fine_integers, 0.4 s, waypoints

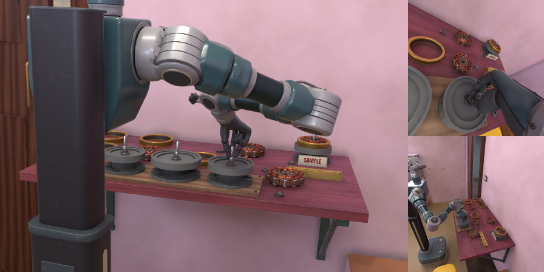R 492 -198 99, 1 0 -100, 89 -45 1, 1, tips 15 37 123, 23 52 124, 5 55 122, -10 43 56, -22 41 51. Base. Camera -814 -447 478, 94 24 -24, 26 -96 4
49247,-19819,9901,26712,16376,137,138,1546,3716,12341,2340,5202,12409,542,5507,12189,-996,4273,5596,-2202,4145,5112,0,0,0

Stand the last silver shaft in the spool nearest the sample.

49196,-19794,11945,26774,16417,8,864,1543,3288,12359,2334,5641,12433,539,5911,12289,-1005,4293,5576,-2143,4104,5132,9,-6,-3
